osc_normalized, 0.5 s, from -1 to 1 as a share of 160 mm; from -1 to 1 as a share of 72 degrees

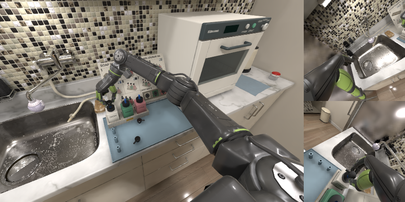R 595 -62 1009, 0 3 -100, -1 100 3, 20, tips 15 30 124, 24 66 126, 6 64 125, -10 43 56, -22 42 51. L 363 422 1268, 0 0 -100, -100 0 0, 96, tips 15 12 123, 21 -106 124, 4 -106 125, -13 -107 122, -28 -104 102. Base. Head -28 41. Camera 97 -37 1405, 66 -36 -66, -47 -88 0

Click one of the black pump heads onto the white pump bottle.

[0.000, 0.000, 0.000, 0.000, 0.000, 0.000, 0.14, -0.007, -0.135, 0.015, 0.007, 0.086, 0.007, 0.006, 0.097, 0.008, 0.002, -0.010, 0.037, -0.003, -0.003, 0.016, 0.000, 0.000, 0.000, 0.000, 0.000, 0.000, -1.00, 0.000, 0.000, 0.000, 0.000, 0.000, 0.000, 0.000, 0.000, 0.000, 0.000, 0.000, 0.000, 0.000, 0.000, 0.000, 0.000, 0.000, 0.000, 0.000, 0.000]
